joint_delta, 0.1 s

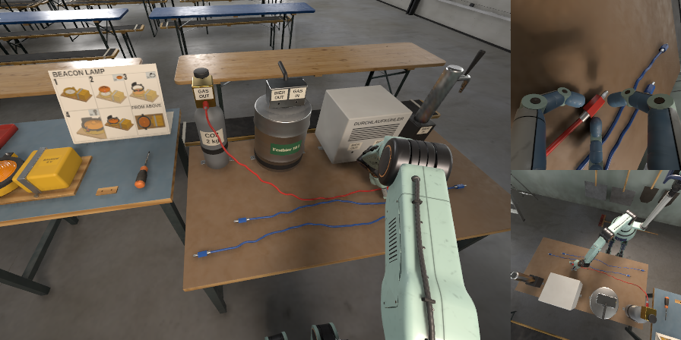R joints 29 63 66 -57 38 167, 512 -469 15, -2 -64 -77, -86 -38 34, 37, tips 0 -26 133, 23 13 133, -23 14 132. Torso joints 248. Base. Head -10 48. Camera 52 196 755, 66 -12 -74, -17 -98 0

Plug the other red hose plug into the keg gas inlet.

R501503498500500500492t500503500i496497500m504498500 B500500500
